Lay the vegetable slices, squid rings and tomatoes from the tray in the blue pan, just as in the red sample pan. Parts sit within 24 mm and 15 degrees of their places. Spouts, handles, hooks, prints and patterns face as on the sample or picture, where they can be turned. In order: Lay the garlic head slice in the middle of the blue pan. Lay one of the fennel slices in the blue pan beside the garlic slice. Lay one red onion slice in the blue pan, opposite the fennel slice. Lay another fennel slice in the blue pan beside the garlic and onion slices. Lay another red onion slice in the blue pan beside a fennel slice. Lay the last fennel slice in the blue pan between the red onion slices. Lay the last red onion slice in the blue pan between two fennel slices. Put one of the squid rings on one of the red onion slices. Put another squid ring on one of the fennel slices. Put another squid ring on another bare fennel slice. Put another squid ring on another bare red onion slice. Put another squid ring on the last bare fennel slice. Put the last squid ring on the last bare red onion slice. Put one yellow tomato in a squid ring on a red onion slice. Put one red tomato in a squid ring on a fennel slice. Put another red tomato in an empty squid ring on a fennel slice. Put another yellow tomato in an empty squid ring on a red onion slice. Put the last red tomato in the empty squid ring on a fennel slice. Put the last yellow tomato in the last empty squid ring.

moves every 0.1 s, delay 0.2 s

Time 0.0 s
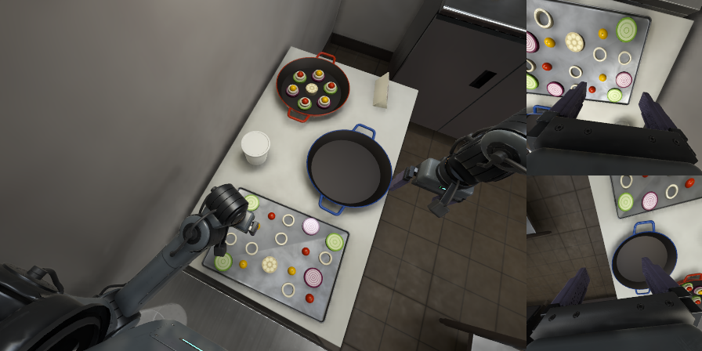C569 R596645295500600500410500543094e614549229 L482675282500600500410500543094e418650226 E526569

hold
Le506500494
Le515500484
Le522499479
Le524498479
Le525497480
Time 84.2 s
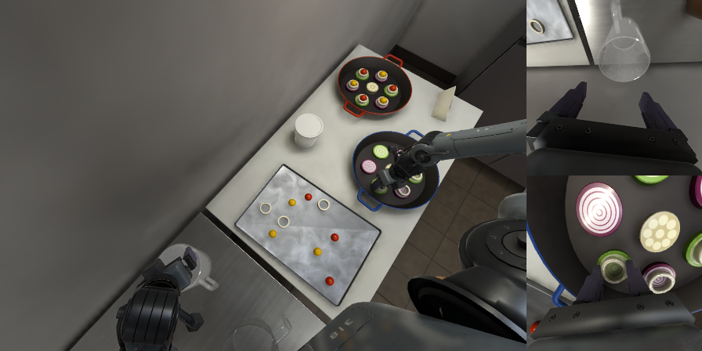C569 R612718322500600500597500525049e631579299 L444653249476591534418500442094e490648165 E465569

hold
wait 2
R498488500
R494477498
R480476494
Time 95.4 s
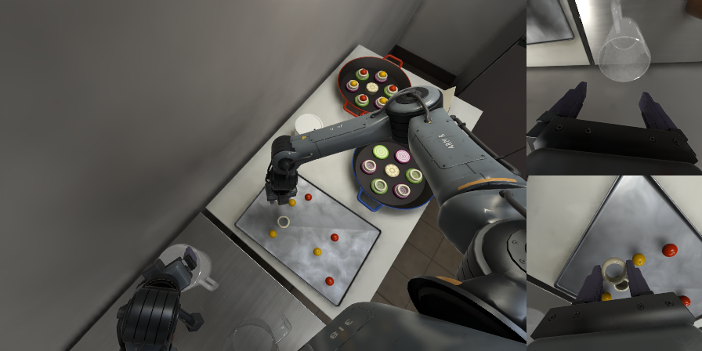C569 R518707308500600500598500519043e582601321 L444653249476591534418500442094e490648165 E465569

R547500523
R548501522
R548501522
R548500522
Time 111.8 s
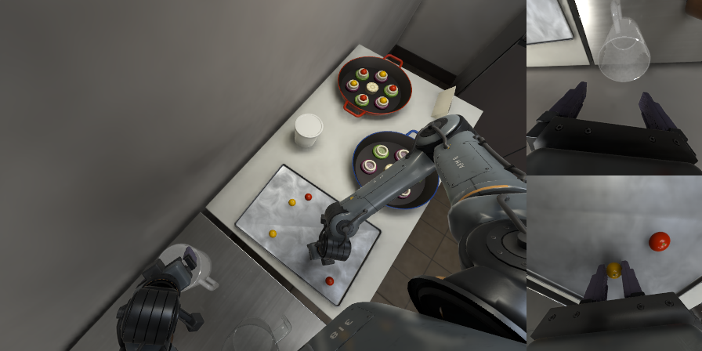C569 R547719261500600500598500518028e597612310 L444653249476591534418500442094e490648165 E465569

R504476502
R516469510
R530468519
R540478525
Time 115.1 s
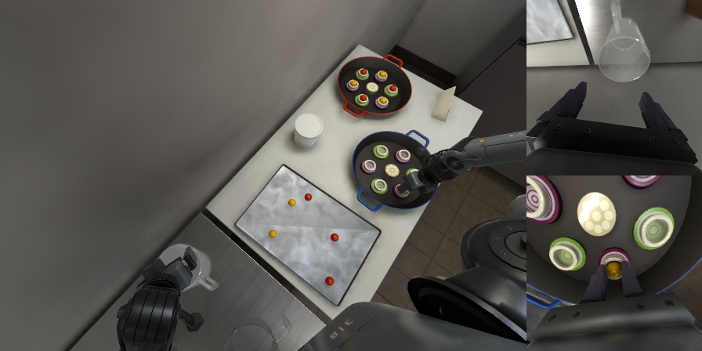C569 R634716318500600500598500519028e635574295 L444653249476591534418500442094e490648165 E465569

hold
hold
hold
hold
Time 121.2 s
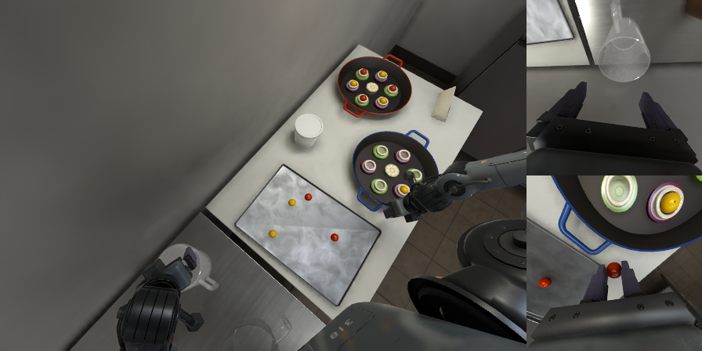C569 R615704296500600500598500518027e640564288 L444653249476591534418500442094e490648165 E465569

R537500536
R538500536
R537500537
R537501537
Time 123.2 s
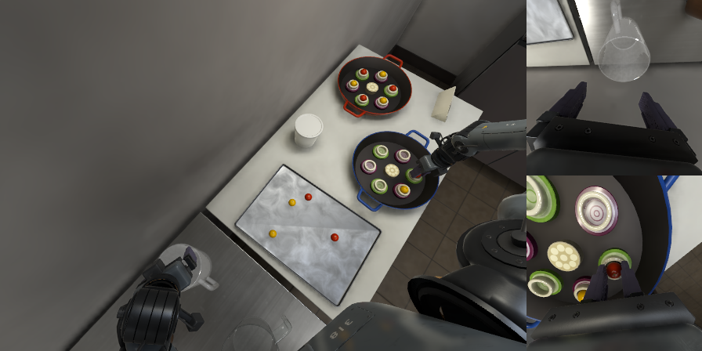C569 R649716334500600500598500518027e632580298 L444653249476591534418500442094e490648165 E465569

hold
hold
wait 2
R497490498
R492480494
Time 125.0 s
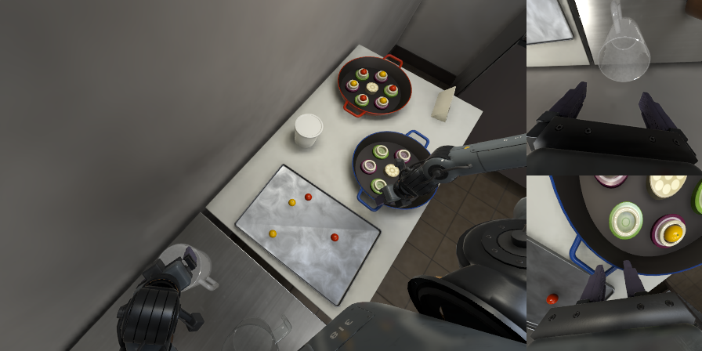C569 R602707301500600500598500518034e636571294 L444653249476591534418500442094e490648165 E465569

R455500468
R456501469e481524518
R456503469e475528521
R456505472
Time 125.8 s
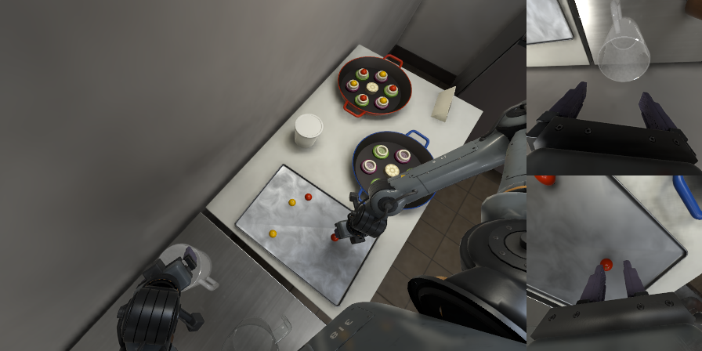C569 R566711275500600500598500518034e618594306 L444653249476591534418500442094e490648165 E465569

hold
hold
R500507501
R500513501
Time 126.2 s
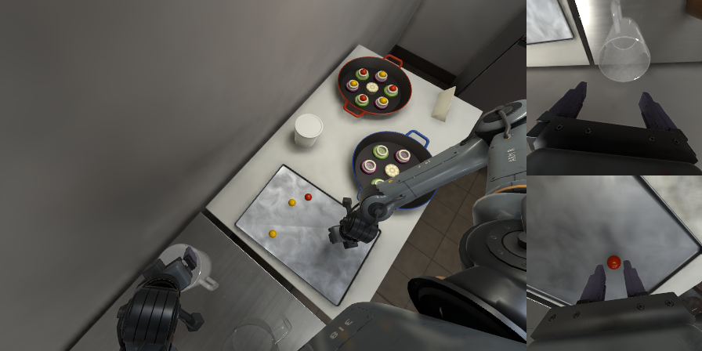C569 R564713273500600500598500518034e617596307 L444653249476591534418500442094e490648165 E465569

R500514500
R500511500500499500497
R500508500
R500505500
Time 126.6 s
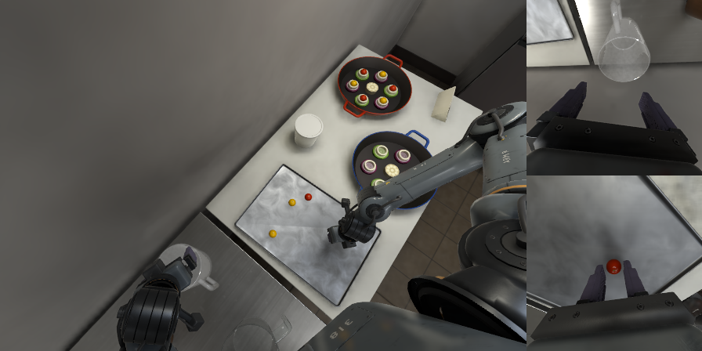C569 R564718274500600500598500519034e615599307 L444653249476591534418500442094e490648165 E465569

R500502500
R500501500500500500497
R500500500
R500500500500500500497
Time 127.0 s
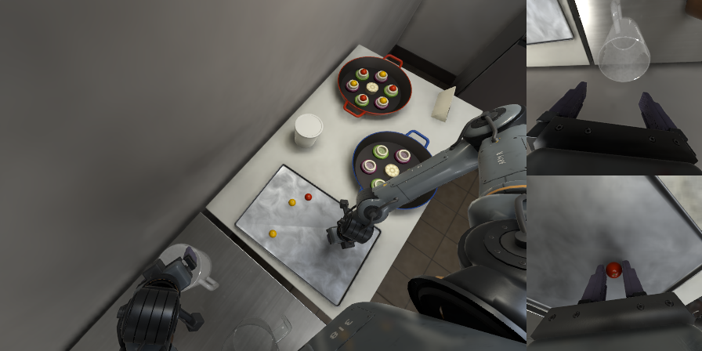C569 R564720274500600500598500519028e615599307 L444653249476591534418500442094e490648165 E465569

hold
hold
R501488501
R504475503
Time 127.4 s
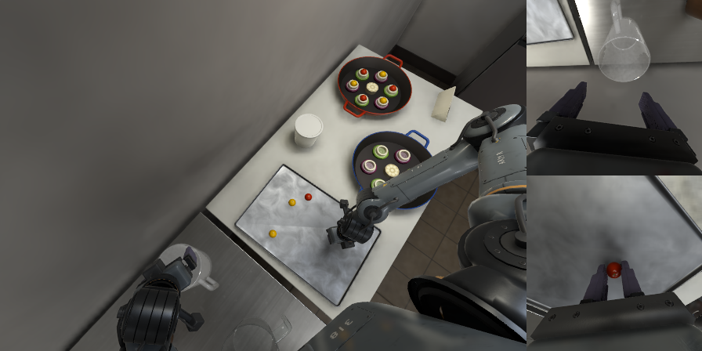C569 R564720274500600500598500519027e615599307 L444653249476591534418500442094e490648165 E465569

R514469514
R525469524
R535478532
R539489536
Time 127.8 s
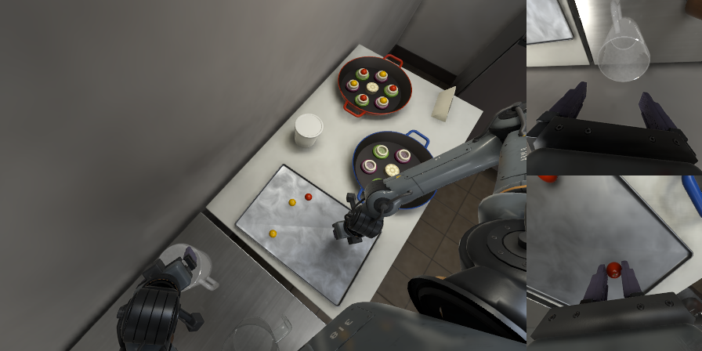C569 R570707279500600500598500519027e624587304 L444653249476591534418500442094e490648165 E465569

R540496538
R541499538
R541500539
R541501538
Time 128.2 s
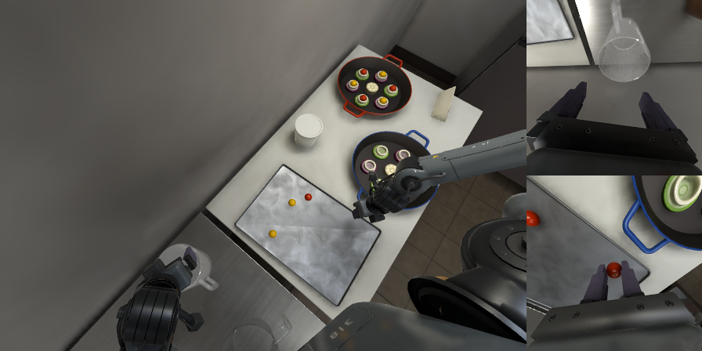C569 R588704296500600500598500519027e634574296 L444653249476591534418500442094e490648165 E465569

R541501538
R540501537
R535504533
R526506526
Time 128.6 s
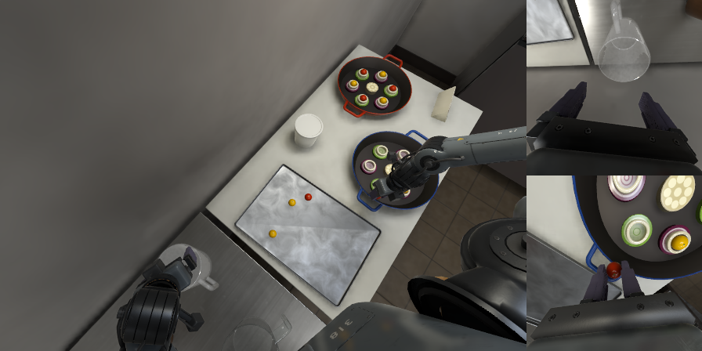C569 R606705313500600500598500519027e637569293 L444653249476591534418500442094e490648165 E465569

R514505514
hold
hold
hold
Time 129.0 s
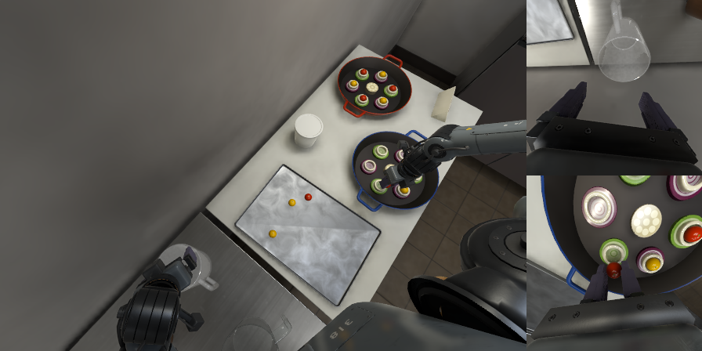C569 R613707320500600500598500519027e636570294 L444653249476591534418500442094e490648165 E465569

R500509505
R499518510500501500500
R498519507
R499515502
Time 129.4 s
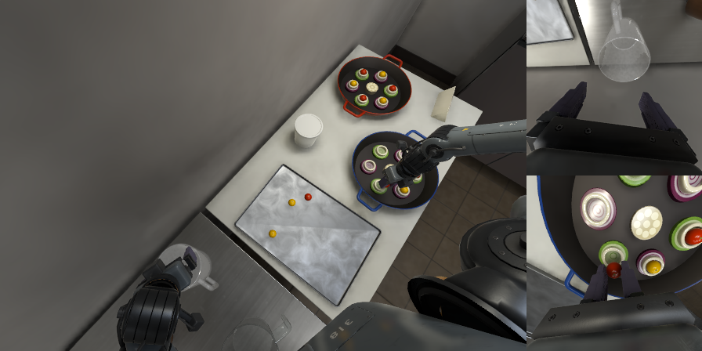C569 R613711322500600500598500519027e634573296 L444653249476591534418500442094e490648165 E465569

R500510500
R499506500500500500507
hold
hold
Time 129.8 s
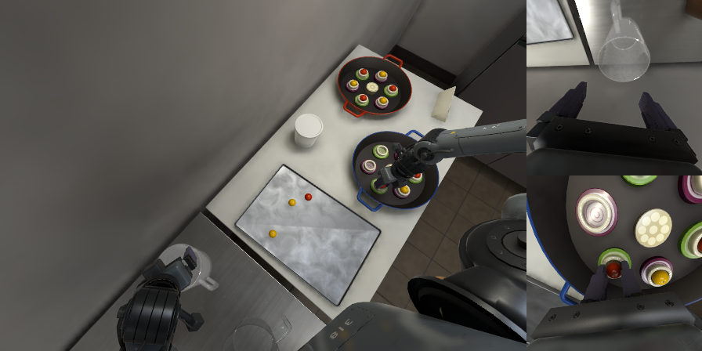C569 R612716323500600500598500518027e632577298 L444653249476591534418500442094e490648165 E465569

hold
hold
hold
hold
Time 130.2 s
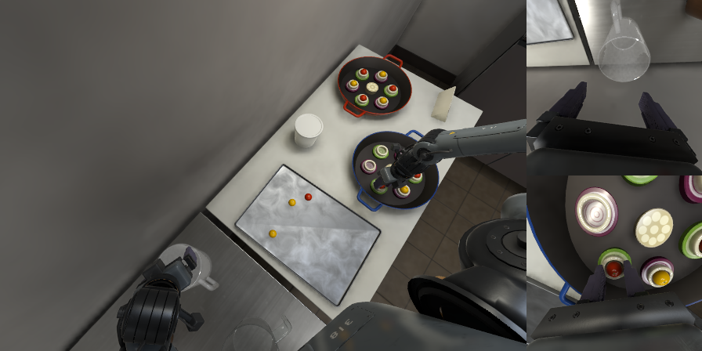C569 R612716322500600500598500518034e632577298 L444653249476591534418500442094e490648165 E465569

hold
R497489499
R491480496
R476481490
R460487483
R451493479
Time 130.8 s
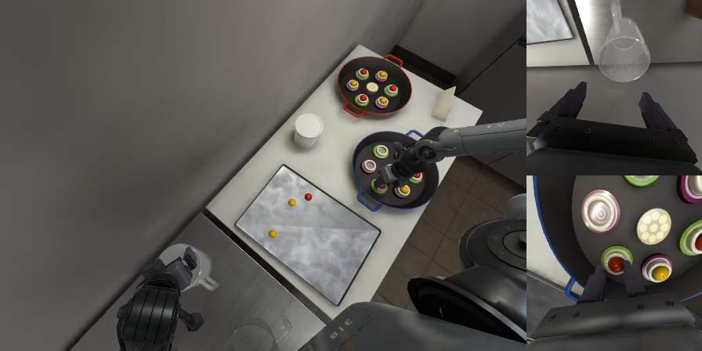C569 R610710321500600500598500518034e634573296 L444654249476591534418500442094e490648165 E465569

R451498478
R451500478
R451500478e483516516
R451500479e479518518
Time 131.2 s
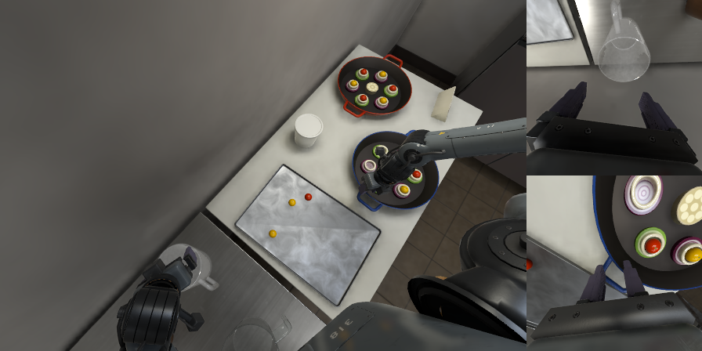C569 R588707312500600500598500518034e630578300 L444653249476591534418500442094e490648165 E465569

R451499480e476519519
R451500477
R451500478
R451500479
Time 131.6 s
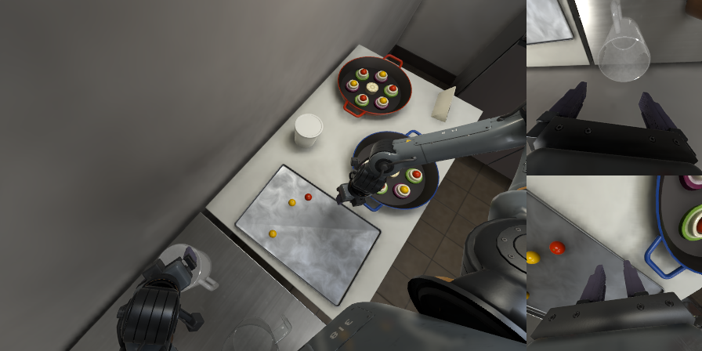C569 R567707302500600500598500518034e620586308 L444653249476591534418500442094e490648165 E465569

R451500479
R451500479
R451500479e452523513
R451500479e448522510
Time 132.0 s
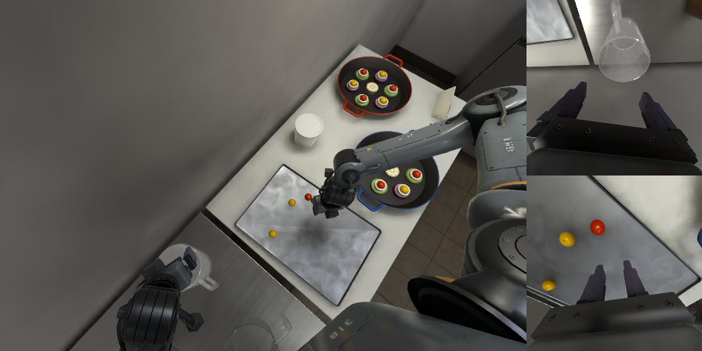C569 R545707293500600500598500518034e602598315 L444653249476591534418500442094e490648165 E465569

R451501478e447522506
R451503478e446522501
R453505480e448520497
R462511484e459517494
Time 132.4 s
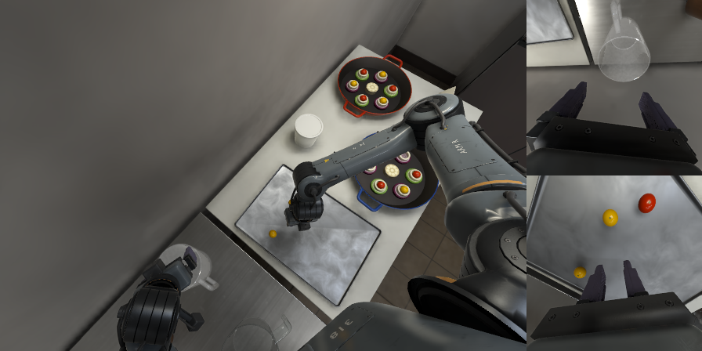C569 R523708283500600500598500518034e579608318 L444654249476591534418500442094e490648165 E465569

R475515489
R488511494
hold
hold
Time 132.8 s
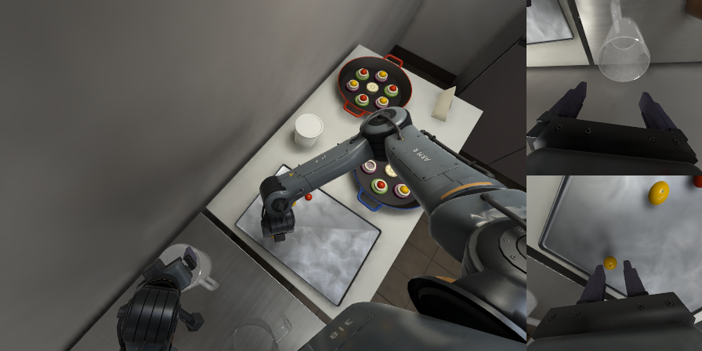C569 R509712277500600500598500518034e565614315 L444653249476591534418500442094e490648165 E465569

hold
R500507500
R500513500
R500513499
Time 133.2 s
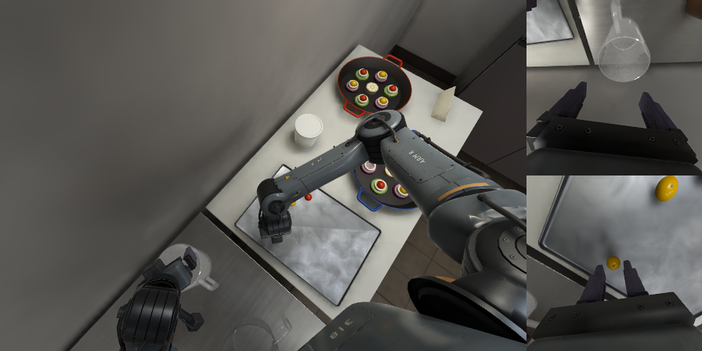C569 R508713277500600500598500518034e565615314 L444653249476591534418500442094e490648165 E465569

R499511500501500501497
R500508500501500501496
R501505500500500500500
R500503501500500500497
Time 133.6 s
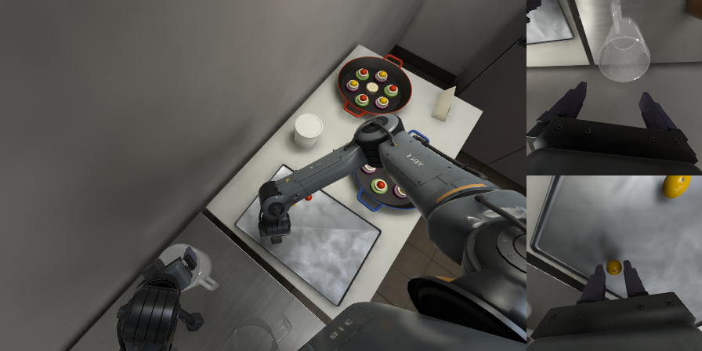C569 R508719277500600500598500518034e565617313 L444653249476591534418500442094e490648165 E465569

hold
R500500500500500500497
hold
hold
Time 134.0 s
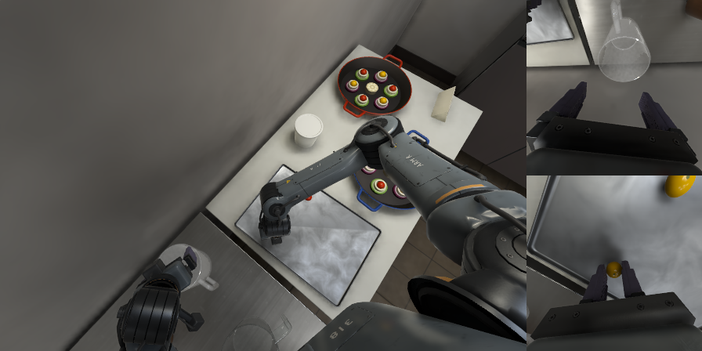C569 R508720277500600500598500518028e565617313 L444654249476591534418500442094e490648165 E465569

hold
R501488501
R504476503
R516469511
R530469519
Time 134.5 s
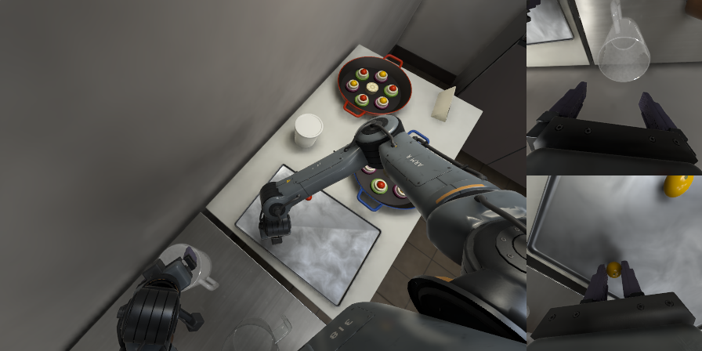C569 R509716277500600500598500518027e567615314 L444653249476591534418500442094e490648165 E465569

R540478526
R545490529
R547497529
R548500530e550474495
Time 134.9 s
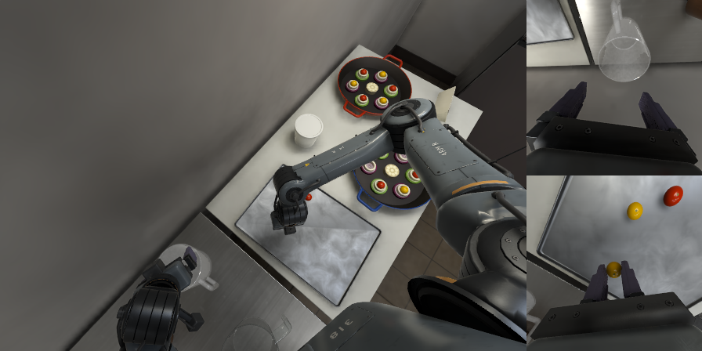C569 R522705286500600501598500518027e586604318 L444654249476591534418500442094e490648165 E465569

R547501530
R546500531
R547500531
R547500531
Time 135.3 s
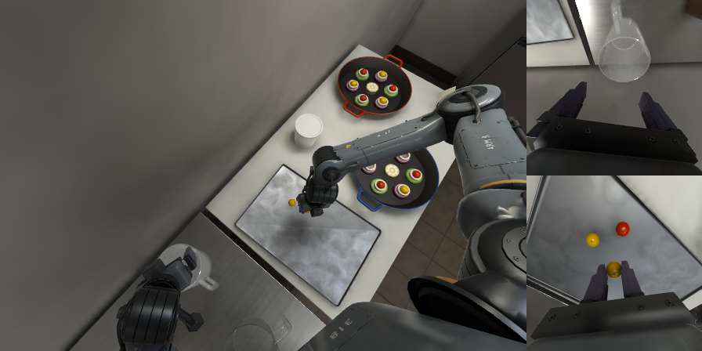C569 R543705299500600500598500518027e607593315 L444653249476591534418500442094e490648165 E465569

R547500530
R547500530
R546500531
R546500531
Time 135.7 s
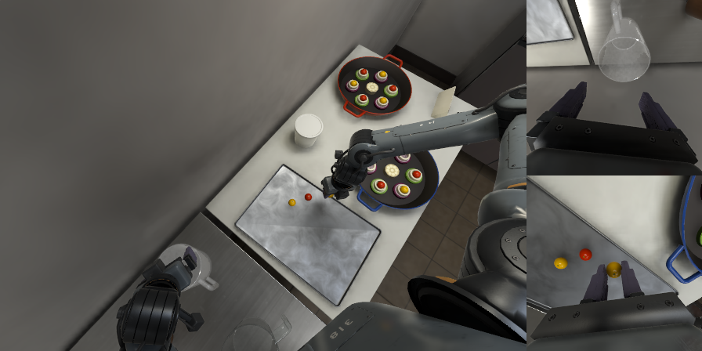C569 R564705313500600500598500518027e621584307 L444653249476591534418500442094e490648165 E465569

R547501530
R548501530
R547500530
R545501530
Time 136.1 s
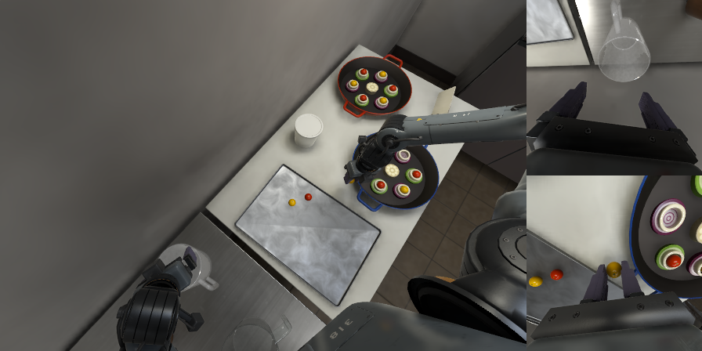C569 R585705327500600500598500518027e628578302 L444653249476591534418500442094e490648165 E465569

R539504526
R530506520
R516505510
R505502503
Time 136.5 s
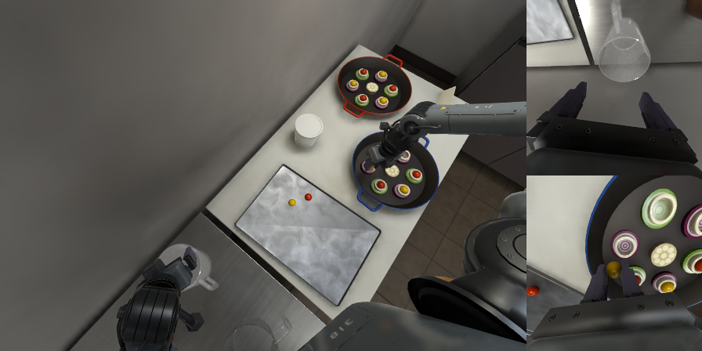C569 R604706339500600500598500518027e629577301 L444653249476591534418500442094e490648165 E465569

R500500500
hold
R499501501
R499509506
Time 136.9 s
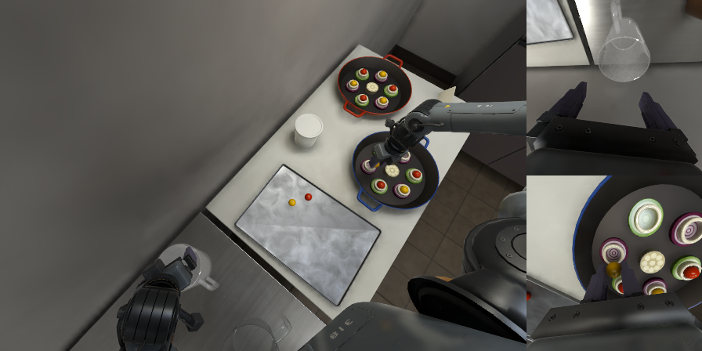C569 R606707341500600500598500518027e629577301 L444653249476591534418500442094e490648165 E465569

R498517510
R498518507e487512511
R500515502
R500509501
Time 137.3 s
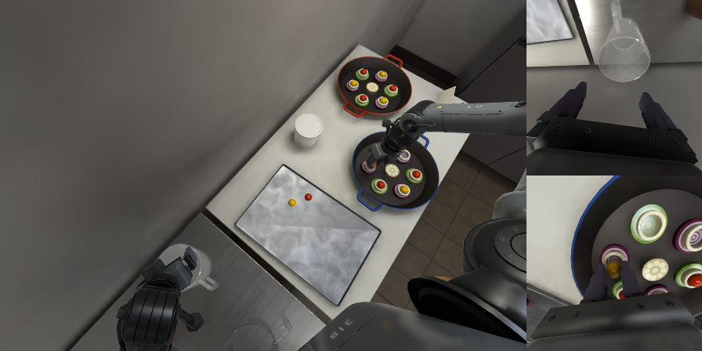C569 R606713343500600500598500518027e625582305 L444653249476591534418500442094e490648165 E465569

R500506498500500500507
R500503499
hold
hold
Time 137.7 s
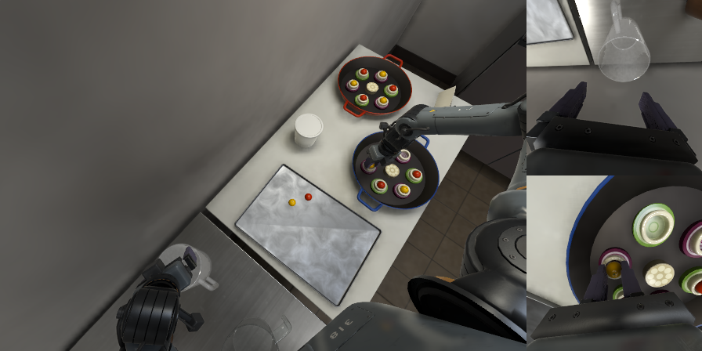C569 R606715343500600500598500518027e624583306 L444653249476591534418500442094e490648165 E465569

hold
hold
R497489499
R492479496
R479480489
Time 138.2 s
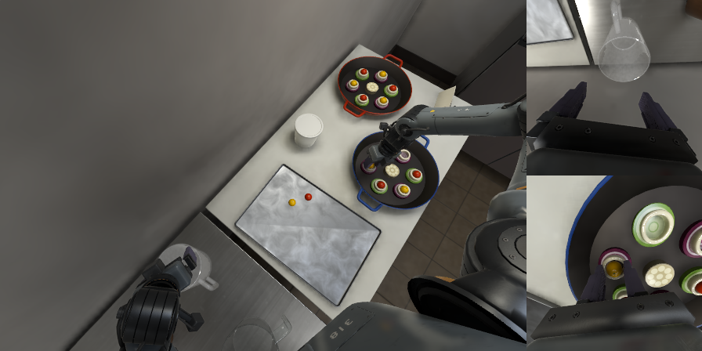C569 R605715343500600500598500518034e625582305 L444653249476591534418500442094e490648165 E465569

R464487482
R457494478499499500500
R457498478
R456500478
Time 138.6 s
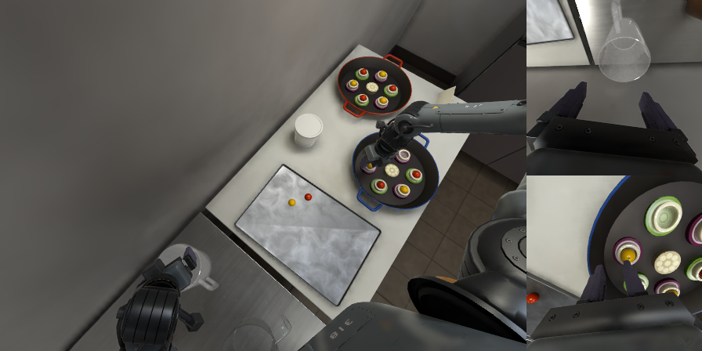C569 R594707338500600501598500519034e626579304 L444653249476591534418500442094e490648165 E465569

R456500477
R456500478
R457500478
R457500478e477512514
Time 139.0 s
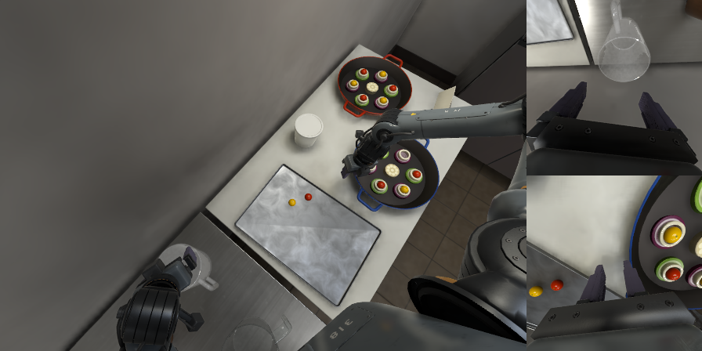C569 R575707328500600500598500519034e621584308 L444653249476591534418500442094e490648165 E465569

R457501478
R456503479
R459507478
R468511483
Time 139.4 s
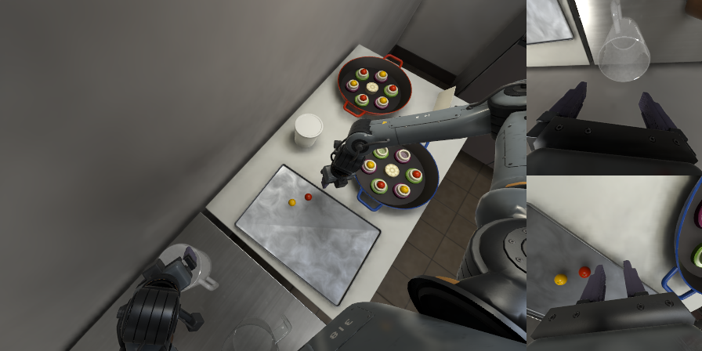C569 R555707318500600500598500519034e611590314 L444653249476591534418500442094e490648165 E465569

R478514489
R489510495
hold
R501500500
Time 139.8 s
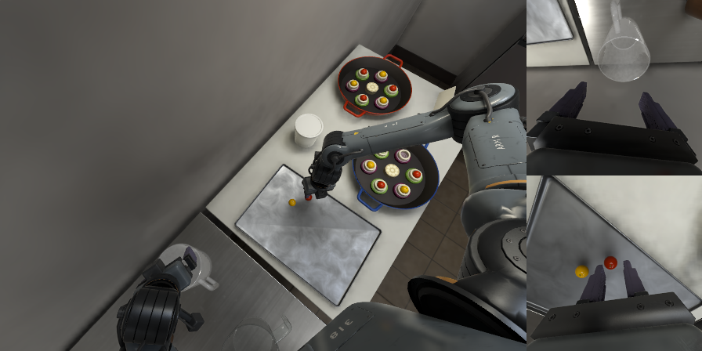C569 R543712311500600500598500519034e602597316 L444653249476591534418500442094e490648165 E465569

hold
R500501500
R500507500
R500513500
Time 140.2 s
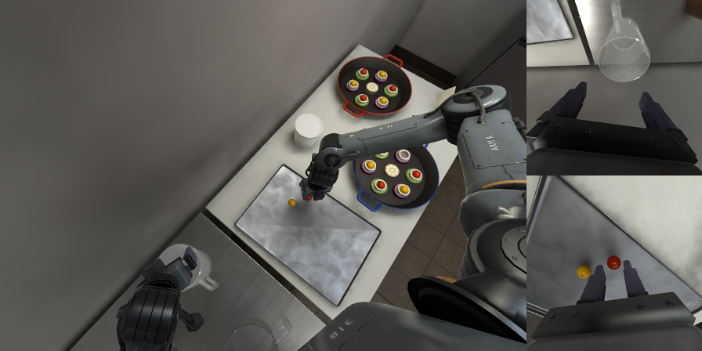C569 R543713311500600500598500519034e602597316 L444653249476591534418500442094e490648165 E465569

R500513500
R500511500500501500497
R501508500
R500505500
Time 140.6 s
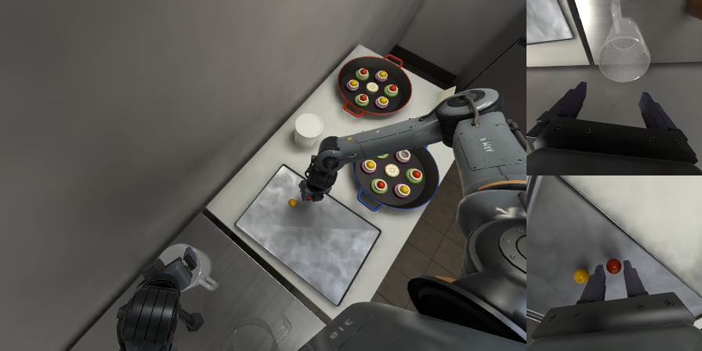C569 R542718311500600500598500519034e600600316 L444653249476591534418500442094e490648165 E465569

hold
R500501500500500500497
R500500500
R500500500500500500497
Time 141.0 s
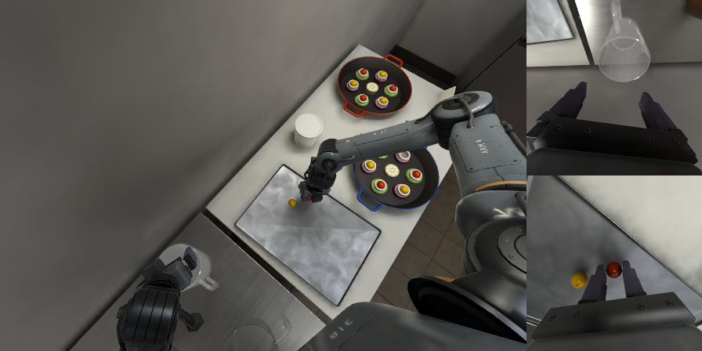C569 R543720311500600500598500518028e599600315 L444653249476591534418500442094e490648165 E465569

hold
hold
R501488501
R504476502
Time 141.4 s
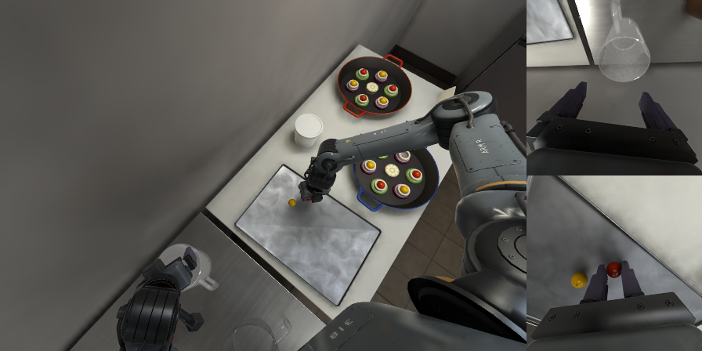C569 R543720311500600500598500518027e599600315 L444653249476591534418500442094e490648165 E465569

R517469510
R530469517
R541477524
R546489527
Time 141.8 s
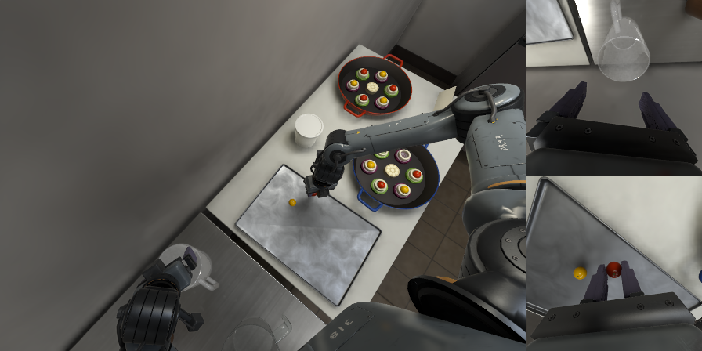C569 R550707315500600500598500518027e609591314 L444653249476591534418500442094e490648165 E465569

R548497528
R548500528
R548500528
R548500528
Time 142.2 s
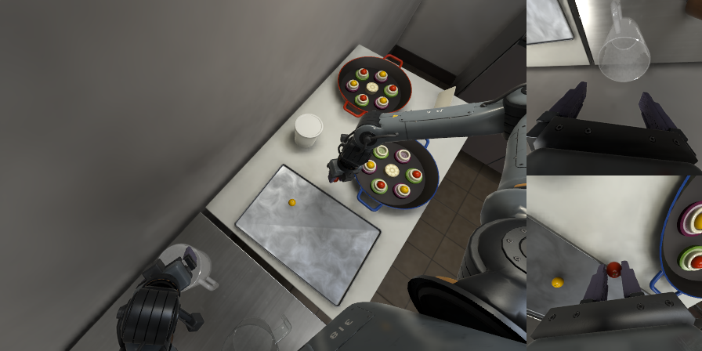C569 R571704328500600499598500518027e621583308 L444653249476591534418500442094e490648165 E465569

R549500528
R548500528501500500500
R548500528
R548500528
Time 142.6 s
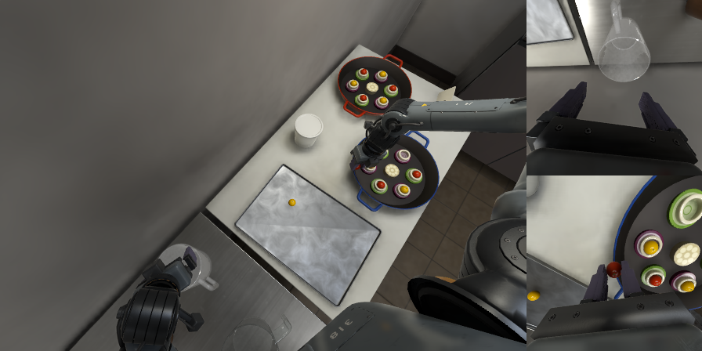C569 R592704340500600500598500518027e626579304 L444653249476591534418500442094e490648165 E465569

R548500528
R547501527e495502506
R539504523
R528505518
